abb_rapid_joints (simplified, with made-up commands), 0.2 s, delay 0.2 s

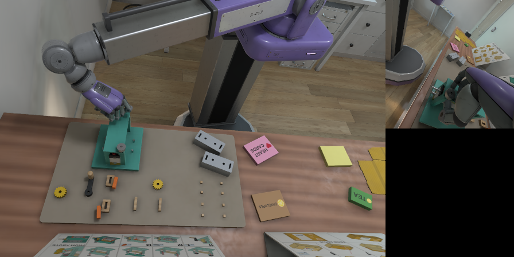R joints 75 84 274 23 -113 -139, 277 -615 112, -1 0 -100, 38 93 0, 13, tips 17 25 104, 17 71 105, 6 36 86, -8 31 78, -18 32 70. Torso joints 697. Base. Camera 785 -605 766, -53 28 -81, 23 96 18
MoveAbsJ [74.5,83.6,274.5,23.1,-112.7,-138.8], v10, fine, tool0;
g_MoveTo 13.2;
Set_thumb [16.9,25.0,104.1];
Set_index [17.3,70.6,105.5];
Set_middle [5.8,35.8,86.5];
Set_ring [-8.4,31.3,78.1];
Set_little [-18.2,32.2,70.1];
Set_torso [697.1];
Set_base [0.0,0.0,0.0];

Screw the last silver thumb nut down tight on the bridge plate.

MoveAbsJ [75.8,83.5,264.6,27.1,-109.1,-130.6], v200, fine, tool0;
g_MoveTo 5.3;
Set_thumb [17.9,30.0,104.1];
Set_index [17.6,63.6,104.5];
Set_middle [5.7,36.0,86.8];
Set_ring [-8.4,30.8,77.4];
Set_little [-17.9,32.5,70.7];
Set_base [-0.1,-0.1,0.0];
